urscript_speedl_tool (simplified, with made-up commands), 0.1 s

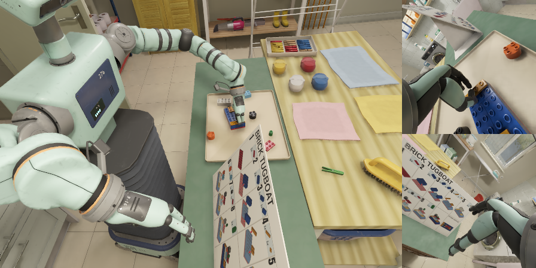R -111 396 150, 0 100 0, 98 1 -22, 81, tips 13 -10 103, 18 89 104, 3 90 105. L 79 706 694, 0 100 0, -18 0 98, 0, tips 14 -30 91, 16 -47 92, 5 -37 62. Base. Camera 748, -8 74 67, 99 11 0

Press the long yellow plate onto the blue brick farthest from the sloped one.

right: speedl(in_tool([0.000, 0.000, 0.000, 0.00, 0.00, 0.00]), a=5)
right: rq_move(0)
right: set_thumb([0.000, 0.000, 0.000])
right: set_index([0.000, 0.000, 0.000])
right: set_middle([0.000, 0.000, 0.000])
left: speedl(in_tool([0.003, 0.005, 0.038, 0.00, 0.00, 0.00]), a=5)
left: rq_move(254)
left: set_thumb([0.000, -0.012, 0.020])
left: set_index([-0.010, -0.030, 0.020])
left: set_middle([0.000, 0.010, 0.010])
set_base([0.000, 0.000, 0.00])
